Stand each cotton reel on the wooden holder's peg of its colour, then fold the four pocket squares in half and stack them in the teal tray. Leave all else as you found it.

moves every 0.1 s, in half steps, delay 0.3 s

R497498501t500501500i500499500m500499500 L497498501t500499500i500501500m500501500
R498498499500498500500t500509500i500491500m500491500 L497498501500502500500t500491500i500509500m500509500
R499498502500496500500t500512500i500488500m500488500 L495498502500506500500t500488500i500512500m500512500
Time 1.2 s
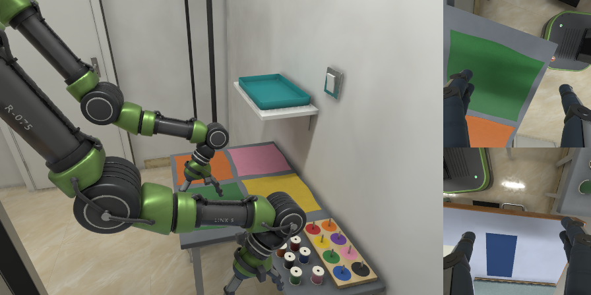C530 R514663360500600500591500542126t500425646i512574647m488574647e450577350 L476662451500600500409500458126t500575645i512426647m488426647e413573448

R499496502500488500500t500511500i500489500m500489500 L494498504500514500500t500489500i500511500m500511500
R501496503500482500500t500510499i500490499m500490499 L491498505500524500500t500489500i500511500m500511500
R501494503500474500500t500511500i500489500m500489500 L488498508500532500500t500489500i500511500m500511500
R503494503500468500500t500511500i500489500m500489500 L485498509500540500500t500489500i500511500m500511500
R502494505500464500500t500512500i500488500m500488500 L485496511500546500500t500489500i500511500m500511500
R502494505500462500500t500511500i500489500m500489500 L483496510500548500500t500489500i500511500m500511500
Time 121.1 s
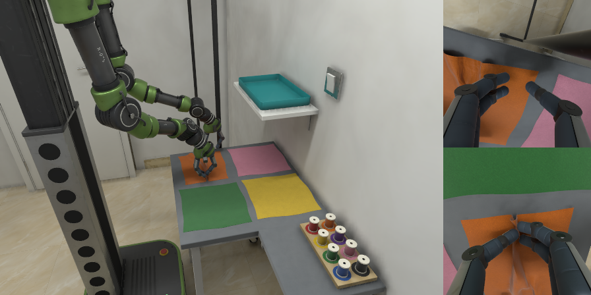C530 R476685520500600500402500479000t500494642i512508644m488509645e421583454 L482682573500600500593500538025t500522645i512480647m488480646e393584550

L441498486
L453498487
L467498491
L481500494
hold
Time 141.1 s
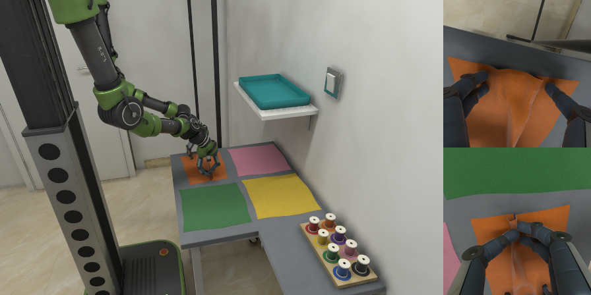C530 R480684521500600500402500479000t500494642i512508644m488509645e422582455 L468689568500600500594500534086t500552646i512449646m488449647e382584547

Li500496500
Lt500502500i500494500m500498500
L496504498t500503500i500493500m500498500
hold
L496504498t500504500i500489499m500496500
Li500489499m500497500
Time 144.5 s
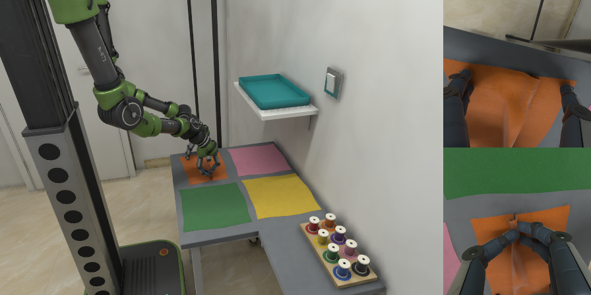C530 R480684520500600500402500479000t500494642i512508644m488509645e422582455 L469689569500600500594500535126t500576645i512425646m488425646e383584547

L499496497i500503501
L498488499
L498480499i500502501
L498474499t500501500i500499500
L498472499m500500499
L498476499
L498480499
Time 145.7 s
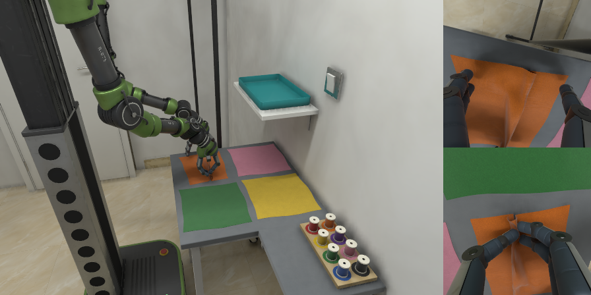C530 R480684520500600500402500479000t500494642i512508644m488509645e422582455 L469683569501600500594499534126t500575645i512426647m488426646e379584546

L507498494t500487500i500512500m500512500
L509498495t500488500i500511500m500511500
Lt500489500i500510500m500510500
Lt500488500i500510500m500511500
Lt500488500i500511500m500511500
Lt500489500i500510500m500510500
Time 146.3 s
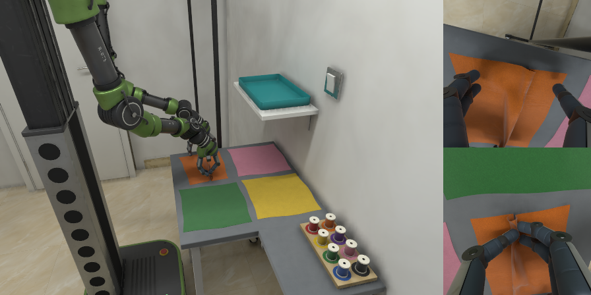C530 R480684521500600500402500479000t500494642i512508644m488509645e422582455 L470683568501600500594500534109t500563646i512437647m488437647e380584546

Lt500488500i500510500m500511500
Lt500488500i500511500m500511500
Lt500488500i500511500m500511500
Lt500488500i500511500m500511500
Lt500488500i500512500m500512500
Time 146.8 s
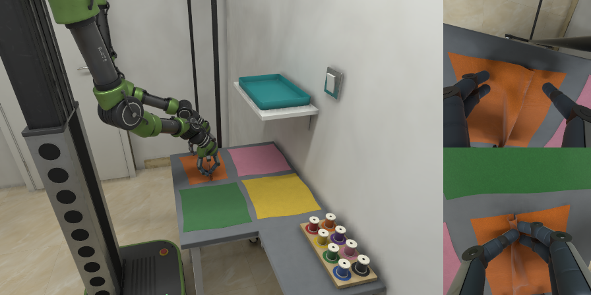C530 R480684521500600500402500479000t500494642i512508644m488509645e422582455 L470683568501600500594500534076t500546646i512452647m488453647e380584547

Lt500488500i500512500m500512500
Lt500487500i500513500m500513500
Lt500494500i500513500m500513500
Lt500494500i500506500m500506500
Li500506500m500506500
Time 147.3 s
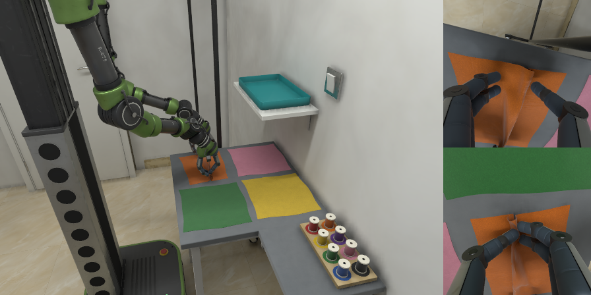C530 R480684520500600500402500479000t500494642i512508644m488509645e422582455 L470683568501600500594500534042t500528646i512469647m488469647e380584547

Lt500495499i500503499m500503499
Lt500499500
Li500502500
Li500501500
hold
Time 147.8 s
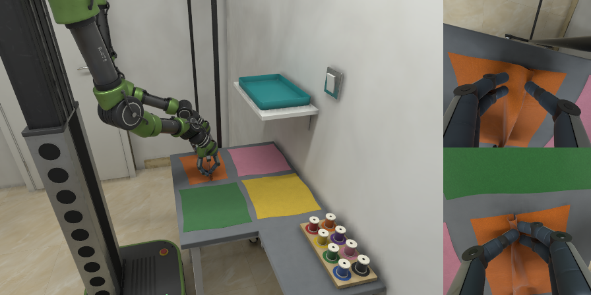C530 R480684520500600500402500479000t500494642i512508644m488509645e422582455 L470683568501600500594500534022t500519645i512480647m488480647e380584547

hold
L498500499
L498504499
L498508499
L499512497
L499518497
L499520497
L498522499
L498518499
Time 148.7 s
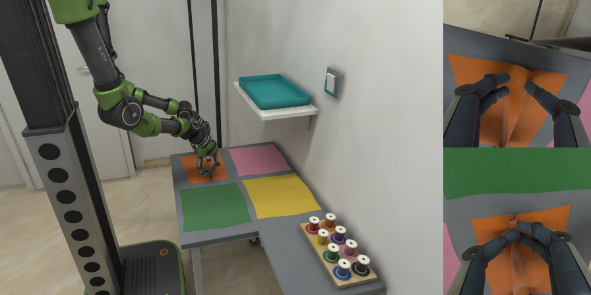C530 R480684520500600500402500479000t500494642i512508644m488509645e422582455 L470684568500600500594500534022t500520646i512481647m488481646e381584547

L498514499
L498510499
L498506499
Lt500501500
hold
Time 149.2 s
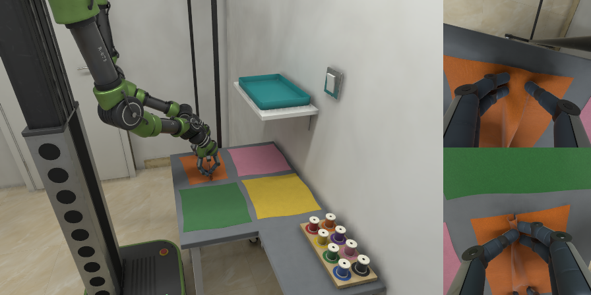C530 R480684521500600500402500479000t500494642i512508644m488509645e422582455 L470688568501600500594500534022t500520646i512481647m488481646e383584547

hold
Lt500498500i500502500m500501500
Lt500492497i500507498m500506498
Lt500486495i500512497m500511497
Lt500485494i500513496m500511496
Lt500491497
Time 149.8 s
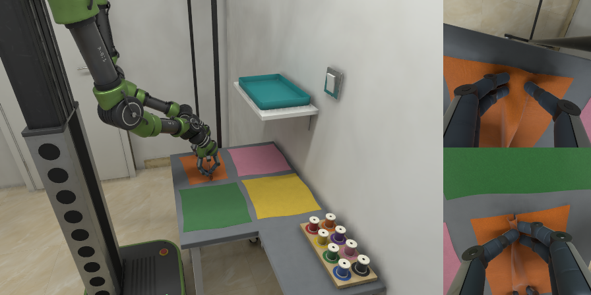C530 R480684520500600500402500479000t500494642i512508644m488509645e422582455 L470688568501600500594499535021t500519645i512480647m488481646e384584547

Lt500497500i500505499m500503500
Lt500503502i500500501m500499501
Lm500499502
Lt500503502i500498501m500498501
Lt500497500i500502500m500503500
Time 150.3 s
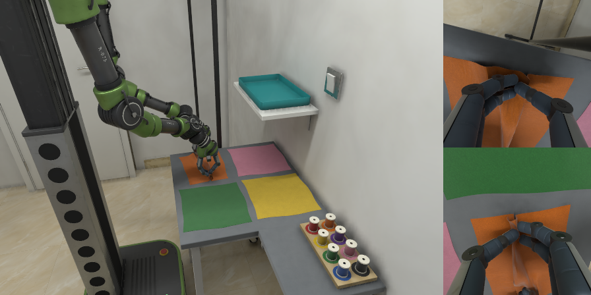C530 R480684521500600500402500479000t500494642i512508644m488509645e422582455 L470689568500600500594500534000t500505641i512493643m488492643e384584547

Lt500489495i500508497m500509497
Lt500487493i500510496m500511496
Lt500489494i500510496m500510496
Lt500491496
hold
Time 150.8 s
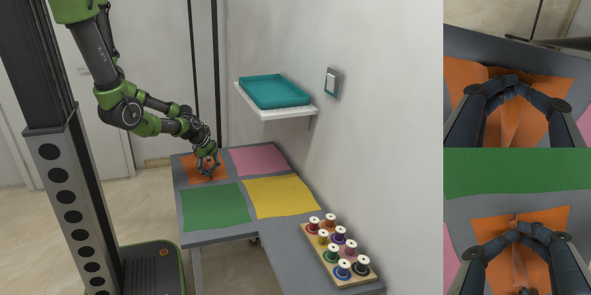C530 R480684520500600500402500479000t500494642i512508644m488509645e422582455 L470689568501600500594500534000t500503641i512495643m488495643e384584547

Lt500491496
Li500508497m500508497
Lt500490495
L498498499i500509496m500509496
R498498499 L498496499
R498496499 L498492499t500490495
R498492499 L498486499500498500500
R499490497 L498480499
R497488497 L496476498500496500500i500510496
R498488495 L496474498m500509496
R497486497 L496472498502496501500t500506505i500497503m500497503
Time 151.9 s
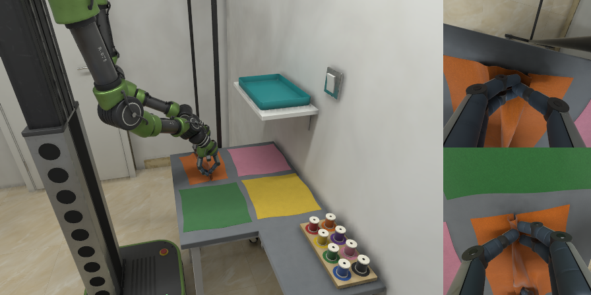C530 R480683521500600500402500479000t500494642i512508644m488509645e422583455 L470688568501600500594500535000t500501641i512496644m488496644e383584547

R499486497 L496472498500496500500t500505505i500500503m500499503
R497486497 L496472500500496500500t500503504i500500502m500500502
R497486497 L496474500500496500500t500496498i500505498m500504498
R497488497 L497476501t500486493i500512494m500511495
L498484499t500488494i500511495
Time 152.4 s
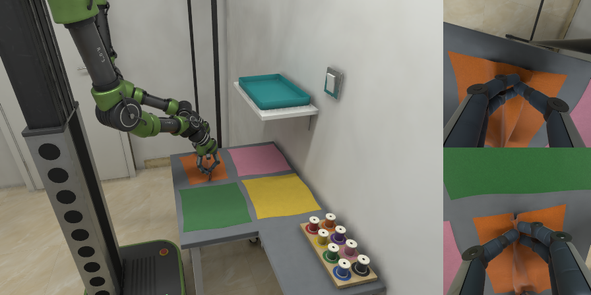C530 R480681520500600500402500479000t500494642i512508644m488509645e421583453 L470683568500600500593500537000t500504644i512495646m488494646e380584547

L498490499500498500500t500495498i500505498m500505499
Lt500500501i500501500m500501500
L498498499
Lm500501500
Lt500500499i500501500m500501500
